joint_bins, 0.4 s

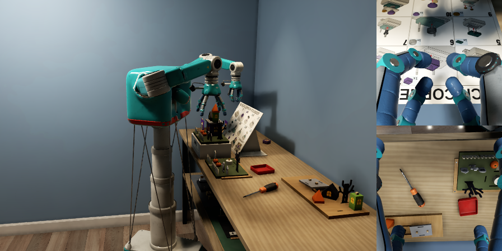R joints 72 76 -48 118 104 -102 -13, 381 -305 364, 0 1 -100, 30 95 1, 126, tips 0 -73 123, 72 0 123, 0 72 123, -72 0 123. L joints 69 101 -66 121 104 -84 20, 345 429 303, -1 0 -100, -96 28 1, 25, tips 0 19 123, 20 0 123, 0 -19 123, -19 0 123. Torso joints 555. Base. Camera 780 -1768 658, -32 92 -23, 94 33 0

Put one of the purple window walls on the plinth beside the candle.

128 128 128 128 128 128 128 255 128 128 128 128 128 128 128 128 128 128 128 128 104 178 116 100 143 148 45 51 128 128 128 128 128 128 128 128 128 128 128 128 128 128 128 128
